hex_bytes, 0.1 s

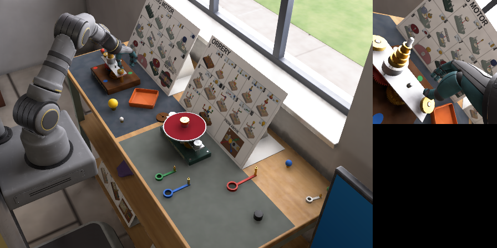R -248 957 1441, 0 100 0, 77 0 64, 34, tips 15 18 104, 20 65 106, 6 64 105. Base. Camera 1043, 0 66 75, 100 0 0

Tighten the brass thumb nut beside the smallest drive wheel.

7A97D47F6800800800999800800800800800800800800800800800800
